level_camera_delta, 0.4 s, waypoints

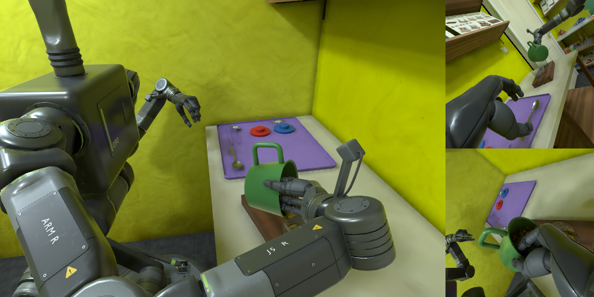R 81 332 413, -74 20 64, 65 46 61, 0, tips 16 38 124, 23 52 126, 4 49 124, -13 49 122, -28 59 109. L -151 388 908, 39 82 -42, -56 57 60, 52, tips 15 -13 125, 24 -80 125, 6 -80 125, -10 -40 66, -21 -39 60. Base. Camera 541, -4 50 87, 100 8 0

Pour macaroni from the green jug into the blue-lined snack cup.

R506502497500496501501t499530486i496481490m500497499r501495497l500500500 L500500500500500500501t500500500i500501500m500500500r501500500l501500500 B500500500
